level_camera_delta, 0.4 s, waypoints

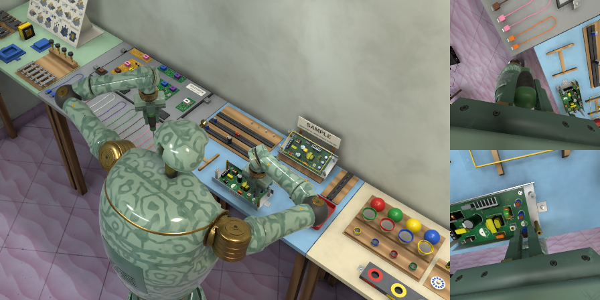R 156 1537 1159, 0 100 1, 77 0 -64, 12. L -243 1345 1348, 0 100 -1, 98 0 21, 29. Base. Camera 1602, 2 75 67, 100 -2 0

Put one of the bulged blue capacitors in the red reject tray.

R563467490500509500489 L500500500500500500490 B500500500
